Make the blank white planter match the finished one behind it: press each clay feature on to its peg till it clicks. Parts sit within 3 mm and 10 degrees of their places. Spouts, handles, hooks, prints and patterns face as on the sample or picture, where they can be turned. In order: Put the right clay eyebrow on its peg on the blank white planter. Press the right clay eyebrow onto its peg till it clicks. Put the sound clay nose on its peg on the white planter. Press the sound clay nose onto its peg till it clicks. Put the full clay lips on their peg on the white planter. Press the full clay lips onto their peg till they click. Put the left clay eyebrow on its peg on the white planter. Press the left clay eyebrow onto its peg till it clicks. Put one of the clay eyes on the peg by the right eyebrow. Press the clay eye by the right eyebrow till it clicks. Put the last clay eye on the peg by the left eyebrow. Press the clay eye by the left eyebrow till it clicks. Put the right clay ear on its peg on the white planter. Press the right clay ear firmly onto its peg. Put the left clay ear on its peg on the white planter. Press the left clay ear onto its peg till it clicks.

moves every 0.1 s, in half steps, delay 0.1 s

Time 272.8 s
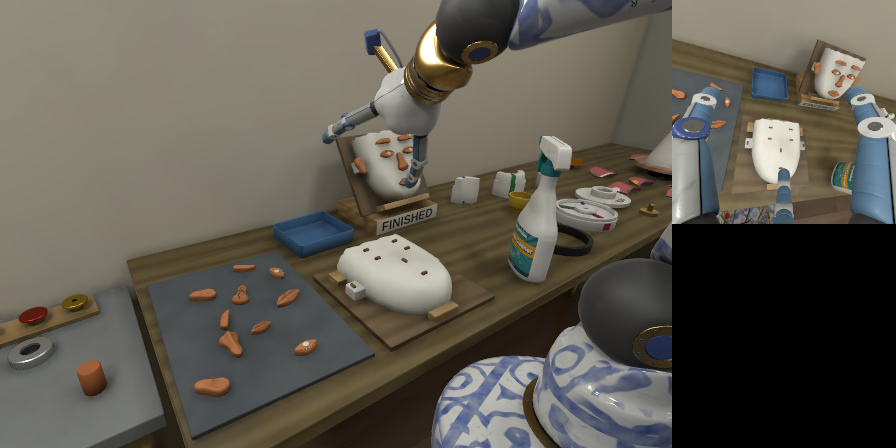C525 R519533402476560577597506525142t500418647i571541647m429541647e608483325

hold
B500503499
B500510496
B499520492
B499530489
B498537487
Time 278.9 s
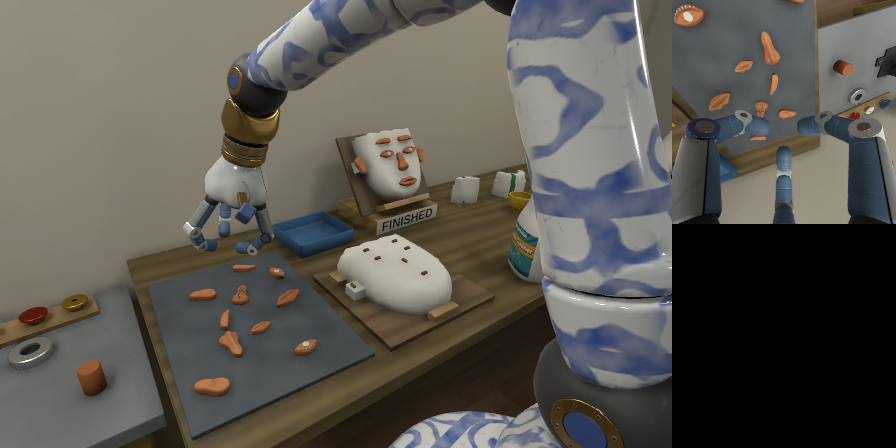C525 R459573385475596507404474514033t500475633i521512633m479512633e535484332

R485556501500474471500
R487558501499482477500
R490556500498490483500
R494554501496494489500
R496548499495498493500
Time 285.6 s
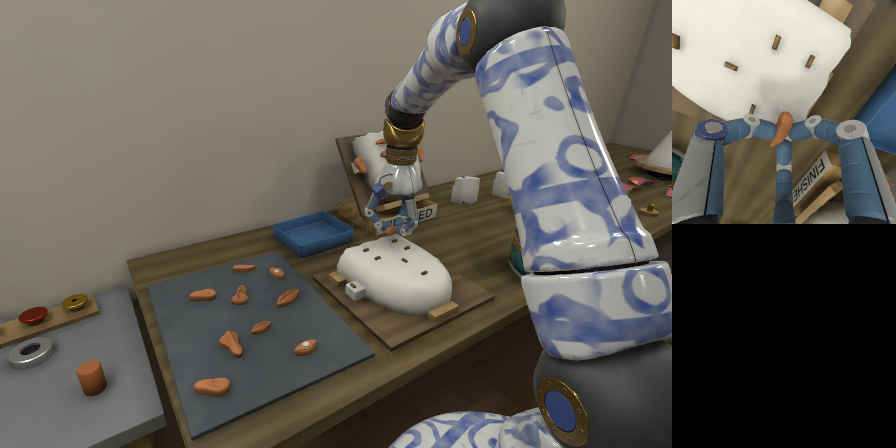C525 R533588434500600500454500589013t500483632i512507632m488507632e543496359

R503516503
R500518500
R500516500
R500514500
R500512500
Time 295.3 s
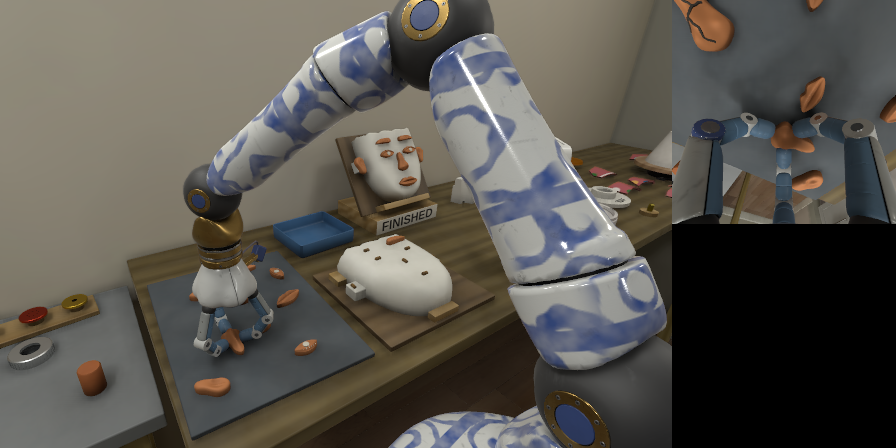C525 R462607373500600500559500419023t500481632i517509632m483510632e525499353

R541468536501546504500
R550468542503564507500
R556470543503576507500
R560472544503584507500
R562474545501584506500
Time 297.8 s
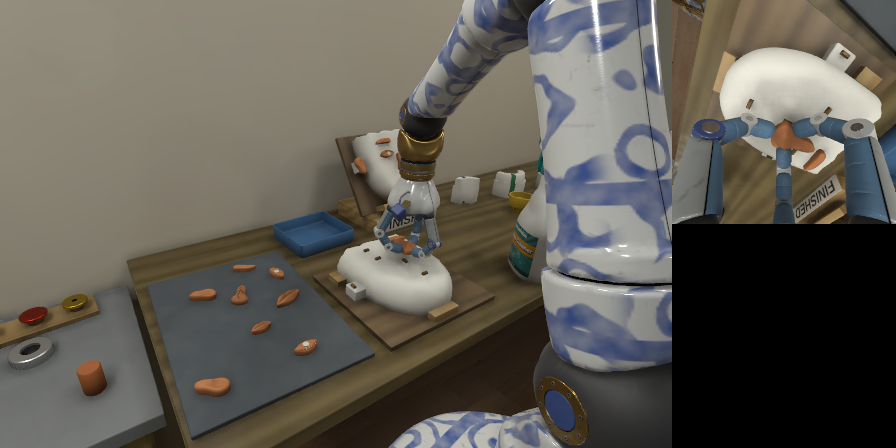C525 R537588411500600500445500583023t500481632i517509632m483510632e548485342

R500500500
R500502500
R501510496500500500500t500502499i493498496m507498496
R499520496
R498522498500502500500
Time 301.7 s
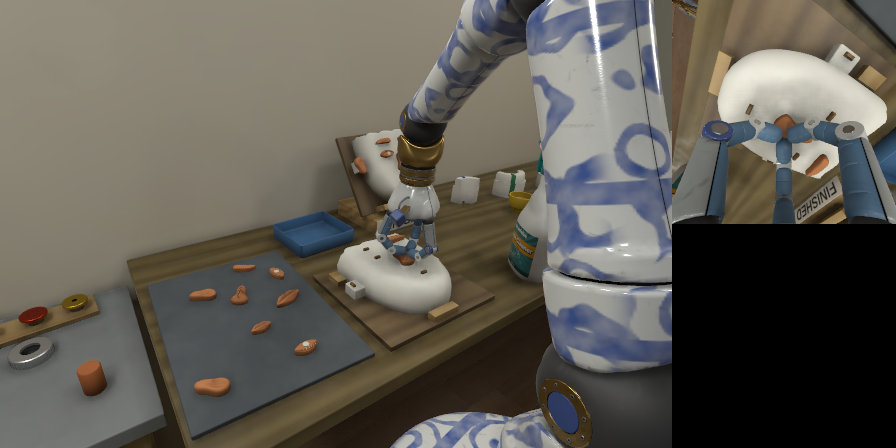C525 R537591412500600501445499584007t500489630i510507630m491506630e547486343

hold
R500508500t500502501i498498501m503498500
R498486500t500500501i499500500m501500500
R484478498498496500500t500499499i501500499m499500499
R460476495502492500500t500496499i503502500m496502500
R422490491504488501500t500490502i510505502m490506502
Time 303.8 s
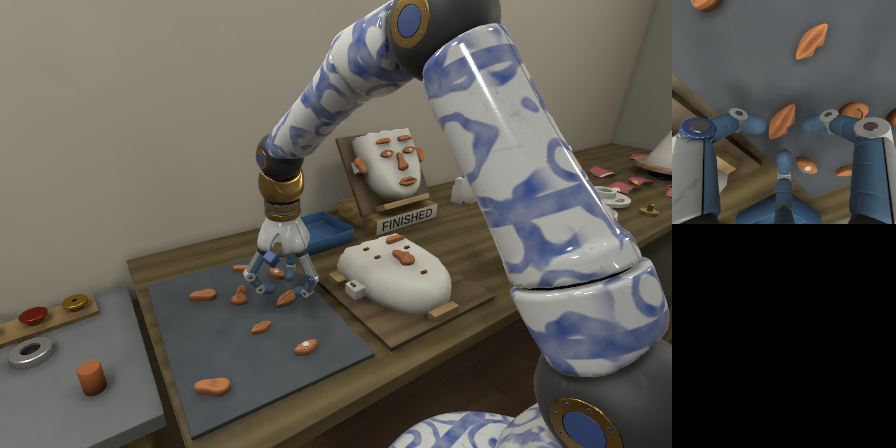C525 R480603401500600500418500557042t500471633i525514632m475515633e524496350

R502530502
R500528500
R500518500
hold
hold
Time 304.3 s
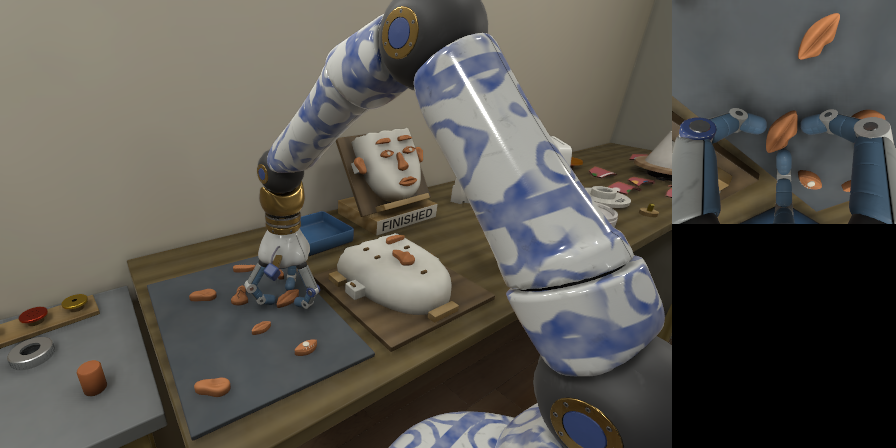C525 R480609401500600500418500557042t500471632i525514632m475515632e523499352

Ri501501500
Ri501501501
hold
Rm499500501
Rt500504501i497499501m503498501
Rt500505500i496498500
Rt500505500m504498500
Rt500504500i496497500m504497500
Ri496498500m504498500
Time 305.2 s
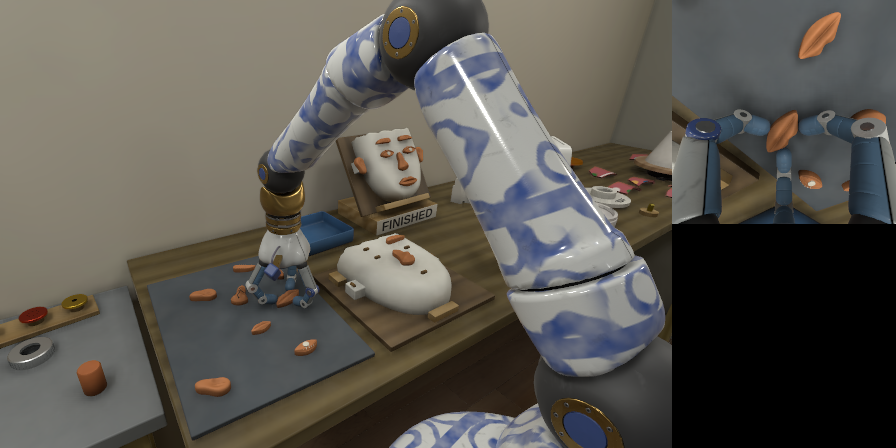C525 R480609402500600500418500557035t500475632i522513632m477513632e523499352

Rt500502500i496498500m504498500
Rt500497500i501500500m501499500
Rt500500499i498498499m502499499
Rt500503498i495497497m504497497
hold
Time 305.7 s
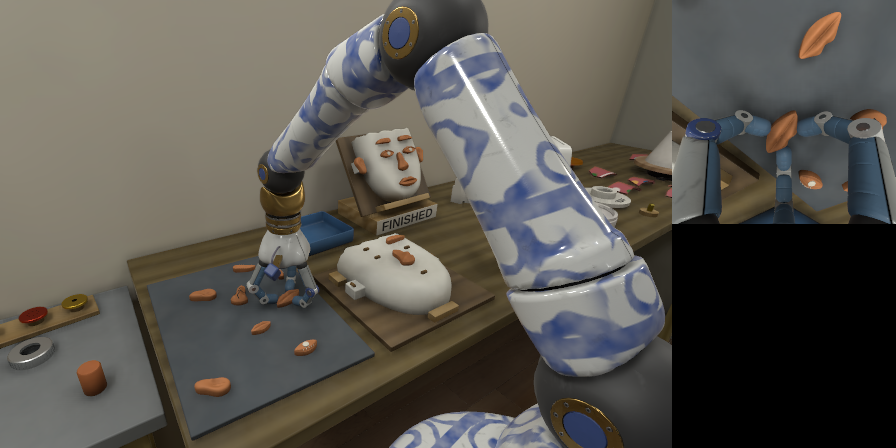C525 R480609402500600500418500557031t500475632i520512632m481511632e523499352

R502498500t500504499i495497498m504497498
R506488501
R514474501502500502500
R532458503503502503500
R554448508505506503500
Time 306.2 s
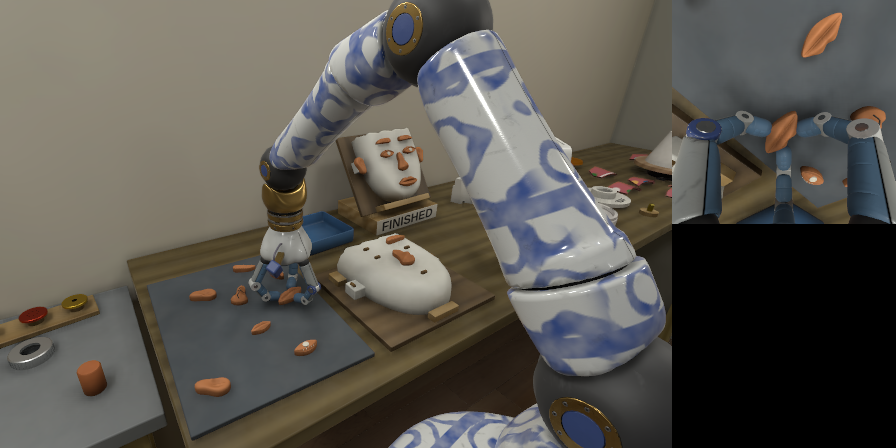C525 R481607402500600500418500557029t500477632i519512632m481511632e524497351

R575442513507512504500
R589440514505516503500
R598442512503518503500
R602450511500518500500i496496497
R605456507495518497500
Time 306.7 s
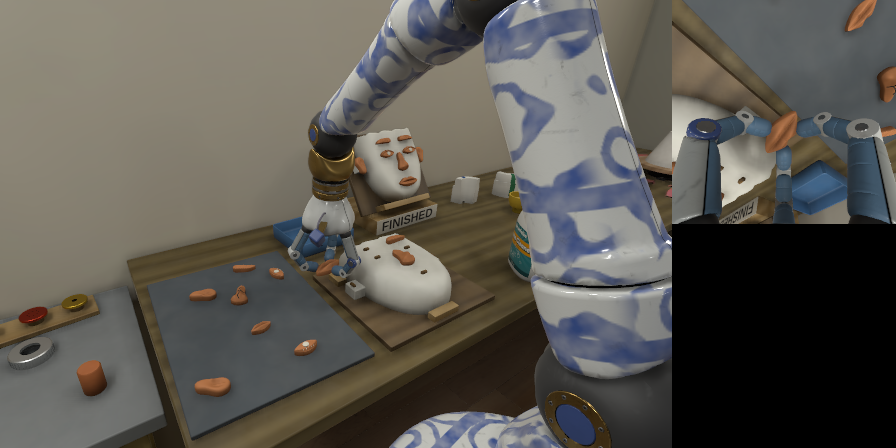C525 R501592404496600506425494566029t500477632i519512632m481511632e538487341

R610462504491518494500
R611472500491518494500
R610484496493520496500
R605504491497518497500
R587518489498516498500
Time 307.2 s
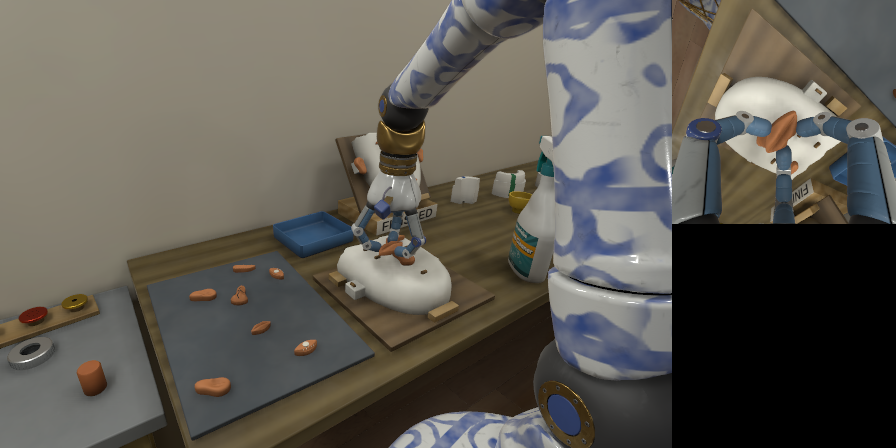C525 R529584404499600501437499578029t500477632i519511632m481511632e548483335

R558526490498512498500
R530522496500508500500
R511512498
R502504498
hold
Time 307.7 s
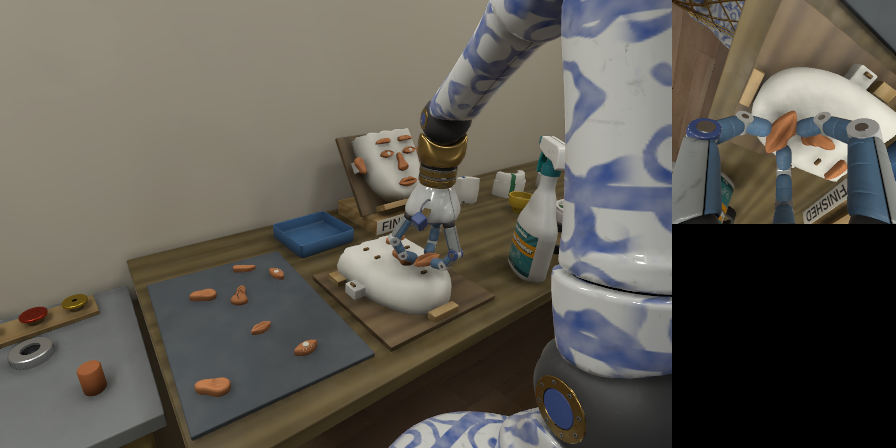C525 R543588402499600500445499583029t500477632i519511632m481511632e551482334

hold
R497512503498498498500i496495497
R497522505
R497524505500498500500
R500516502
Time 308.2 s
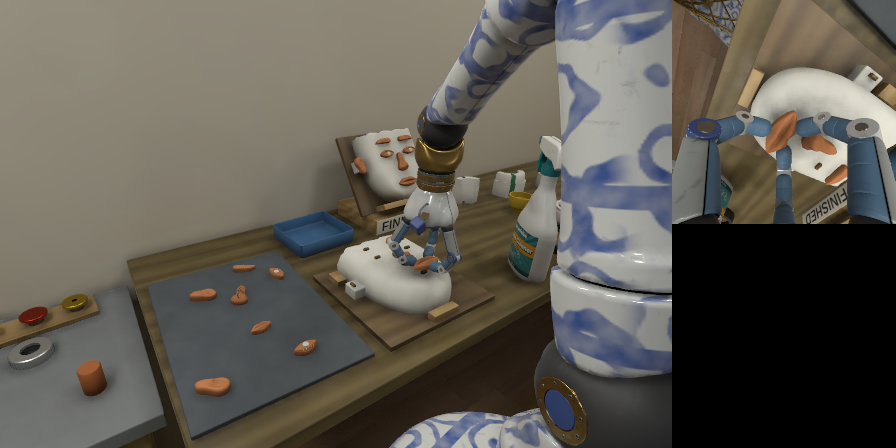C525 R543591403500600500444501583029t500476632i520511632m481511632e550483337

R500514500
R500512500
R500508500m503496499
hold
hold
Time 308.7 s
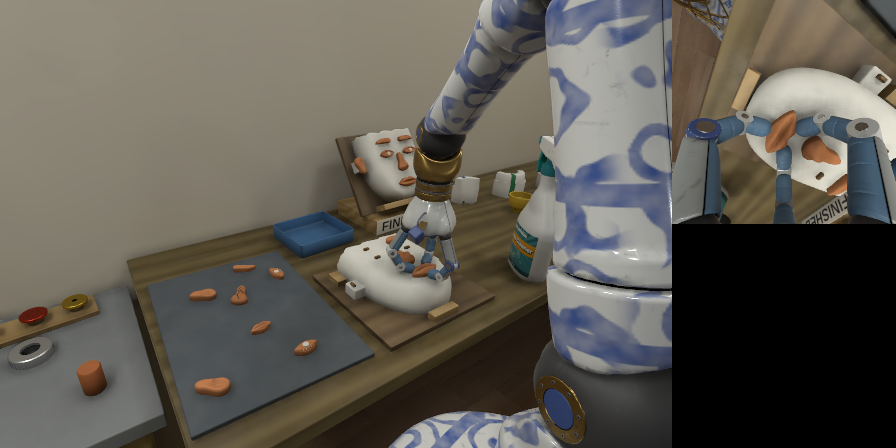C525 R542594403500600500443500583029t500476632i520511632m481511632e550484338

Rt500502499i498498499m501498499
Rt500501500i499500500m500501500
Rt500499500i501501500m499501500
Rt500498500i502501500m498501500
Rt500498500i502501500m498501500
hold
Rt500499500i502500500
Rt500499500
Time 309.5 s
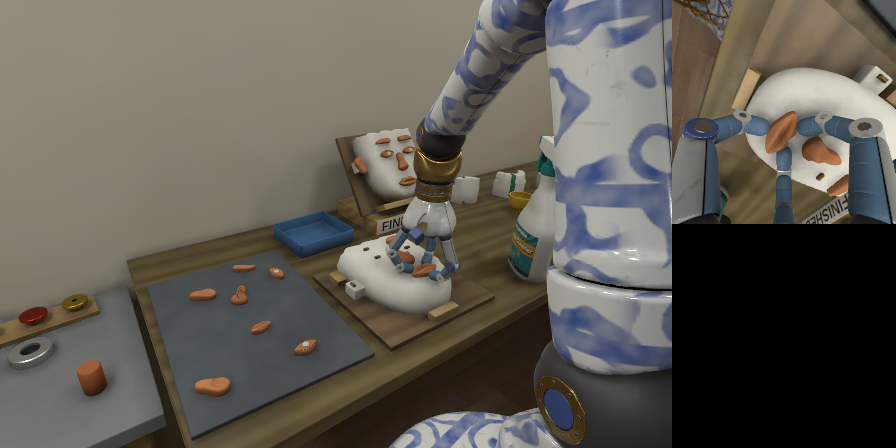C525 R542595403500600500443500583033t500474632i521512632m480512632e550484338

R500488500i501500500
R500466500
R500462500i500501500m498501500
R500478500
Rt500501500
R500500500
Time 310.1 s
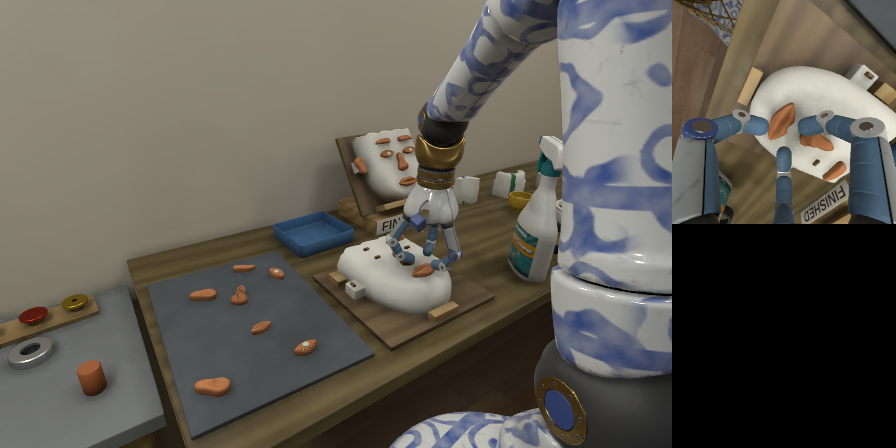C525 R542589403500600500443500582035t500473632i522512632m478513632e550483335

hold
R500502498t500505501i496498501m504498501
R503504495
R506506493t500504500m504498500
Rt500504500i495497500m505497500
Ri495497500m505497500
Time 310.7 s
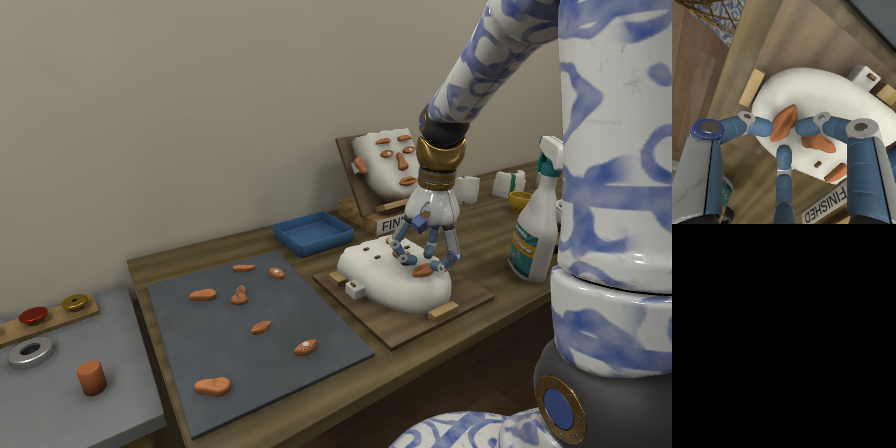C525 R543590402500600500444500583028t500479633i519511633m481511633e550482335

Rt500503500i495497500
R500500500t500504500i495497500m505497500
R500502500t500504500i495497500m505497500
Rt500504500i495497500m505497500
Rt500504500i495497500m505497500
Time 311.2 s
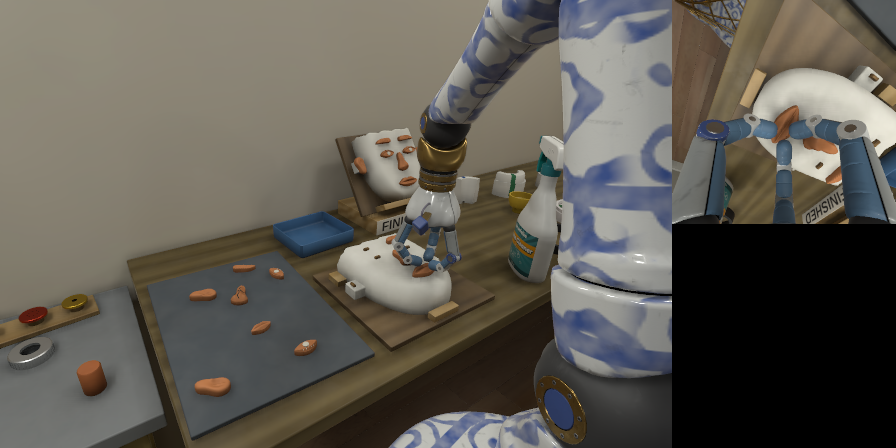C525 R543590402500600500444500583013t500484633i512507633m488507633e551482335

R500506500t500505500i495497500m505497500
R500514500t500505500i495497500m505497500
R500524500t500502499i496498499m505497499
R500536502t500503498i495497496m504497496
R500542502t500503498
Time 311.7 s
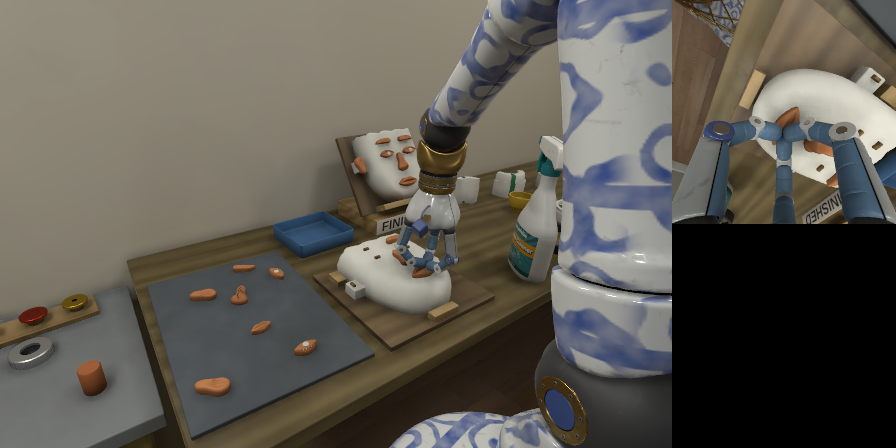C525 R543591402500600500444499583002t500488632i507504633m493504633e550483336

hold
hold
hold
R500510502i496498501
R498488502498498500500t500500503i500501502m500499502
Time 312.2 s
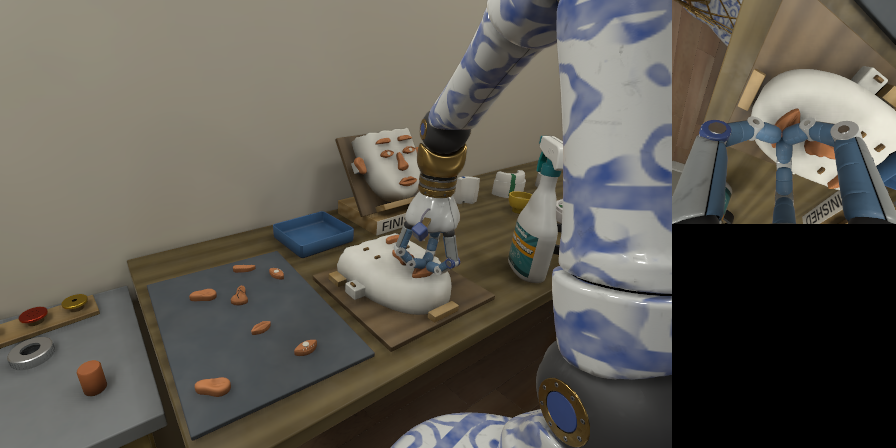C525 R543592402500600501444499583002t500488629i507503629m493504629e550483337

R488474506500488500500t500493503i508505503m492504503
R475466511500472500500t500488502i513509502m488508502
R448472523500450500500i512508501m488507501
R418482535502428500500
R404490536510416500500
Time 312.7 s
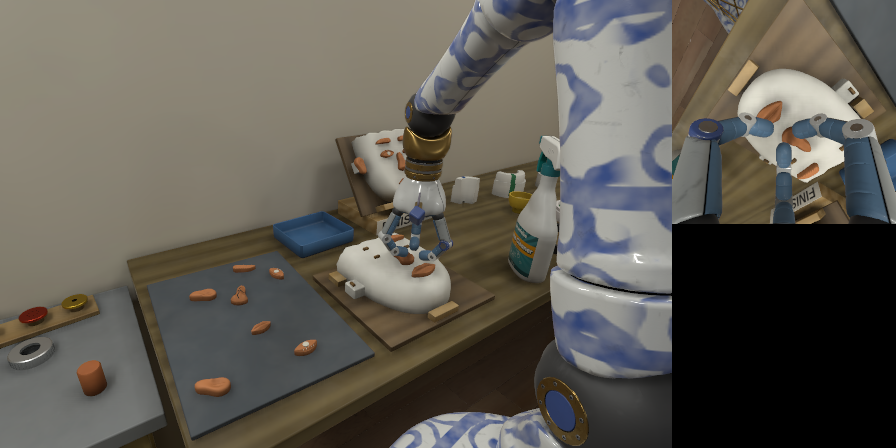C525 R535586406500600500424500565026t500478633i517510632m482510633e549483336

R400496533518412502500m499501500
R399502528528412504500
R400508527536412504500
R399512522540412503500
R399514522541414501500
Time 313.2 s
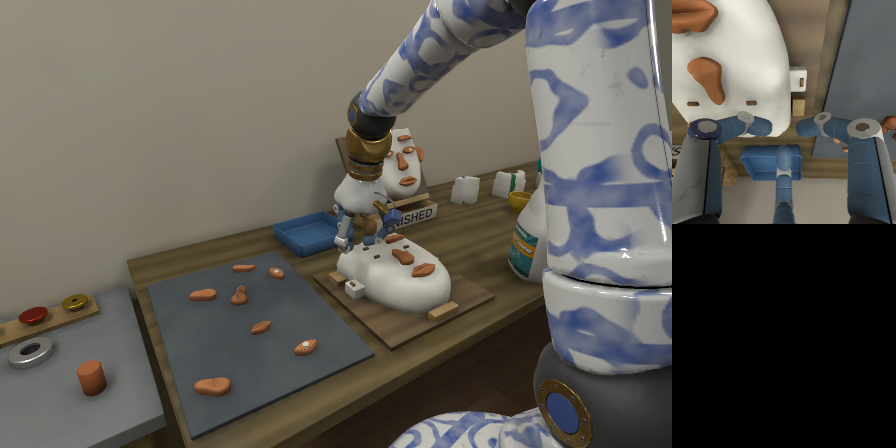C525 R509586415492598519401494489030t500477633i520512632m480511633e545485340

R397518522536414496500
R399518520527416490500
R397522520513414480500
R395526519498414471500
R395532519489414467500
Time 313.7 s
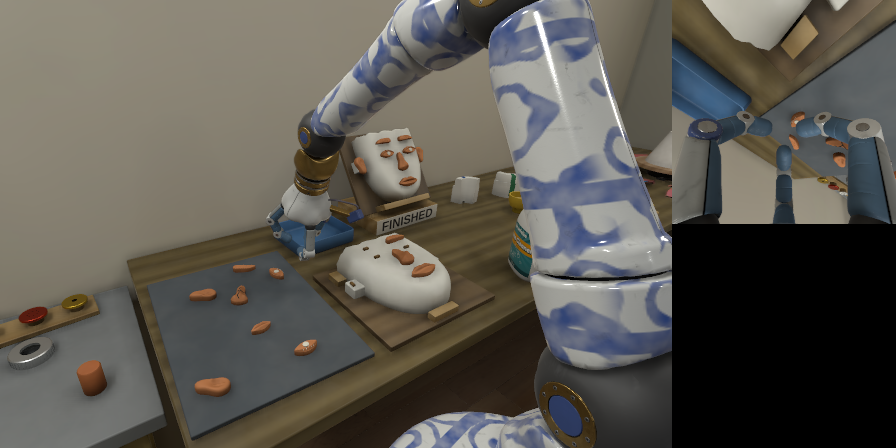C525 R482591421482594528439511422030t500477633i520512632m480511633e539490348

R399534520483412467500
R408538518482414469500
R421540515483420476500
R442534510487438483500
R468524507492462490500
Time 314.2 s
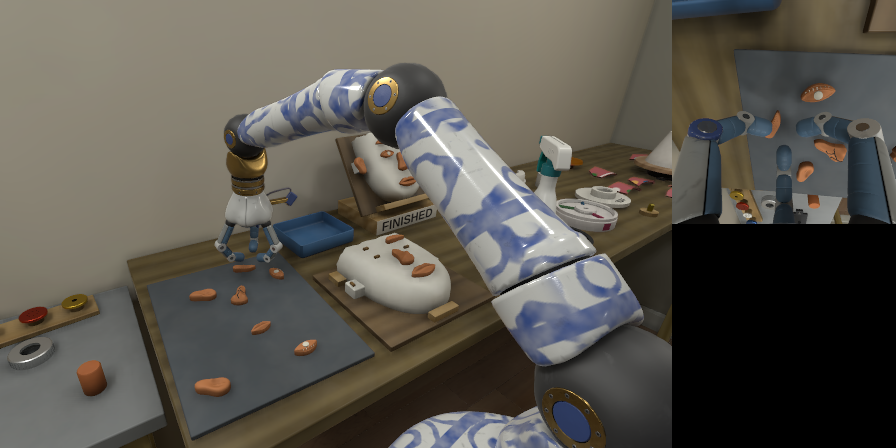C525 R458600425497600503512503401030t500477633i520512632m480511633e521517369

R487510503497482497500
hold
hold
R500500500500500500500
R500500500
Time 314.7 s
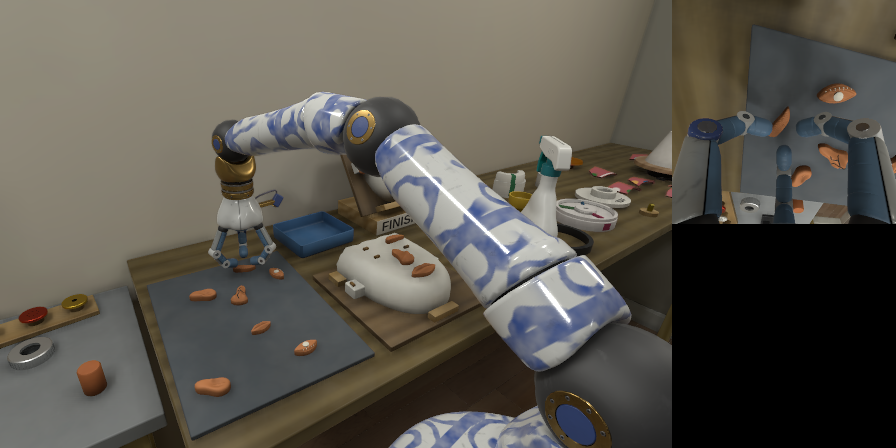C525 R456603425500600500524500403030t500477633i520512632m480511633e515526372

hold
R500500500
R498512500
R498524500
R498530500
R500528498
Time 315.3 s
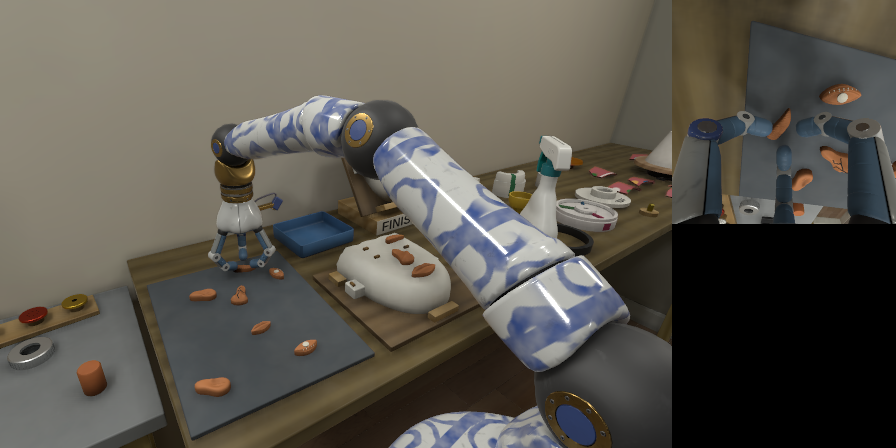C525 R455605425500600500524500403030t500477633i520512632m480511633e515528372

R500518500
hold
hold
Ri500500501
hold
Rt500501501i500499501
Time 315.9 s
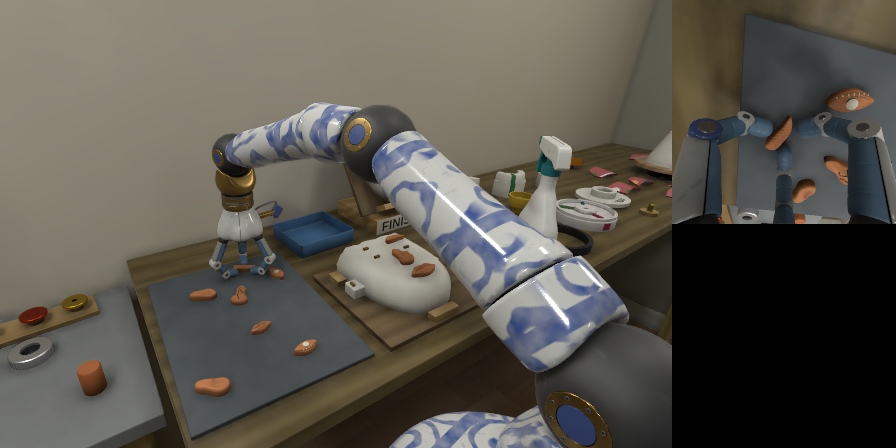C525 R455609425500600500524500403029t500478632i519512632m480511632e515529373

Rt500505501i497497501m504498501
hold
Rt500504500i496497500m504498500
Rt500503500i496498500m504497500
Rt500503500i496498500m504497500
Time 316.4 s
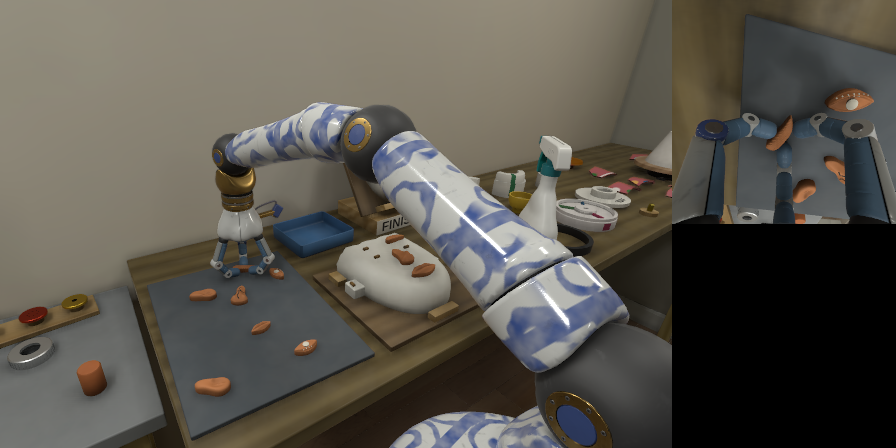C525 R455609425500600500524500403020t500482632i516509632m484510632e515529373

Rt500498500i496498500m504497500
Rt500500499i499499499m501499499
Rt500502498i497498497m503498497
Rm502499498
Rt500504499i497498499m502498499
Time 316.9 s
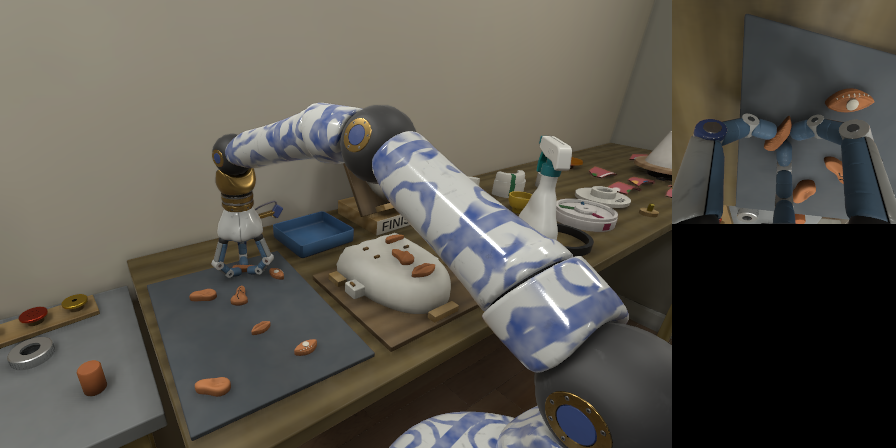C525 R455609425500600500524500403016t500483631i513508631m487508631e515529373

R502496498t500503499i498498499
R504486499500502500500i498497499
R515476499503510503500i499497499
R527470498507520506500t500502499i500498499m500498499
R544466498511542513500
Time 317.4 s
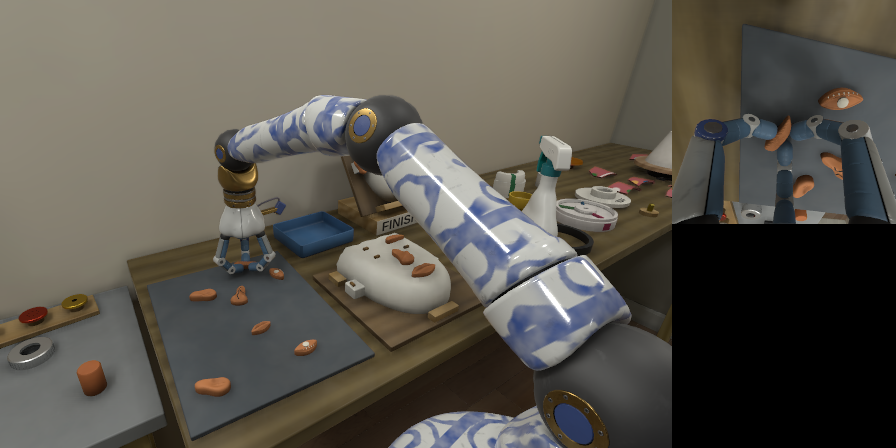C525 R457606425499600502519502402015t500483632i513508632m488508632e516526372

R556464498514562520500
R564464496517578526500i499497499
R567468495519582533500t500503499m501497499
R569472495516584537500t500504499i498497499
R569472495510584537500
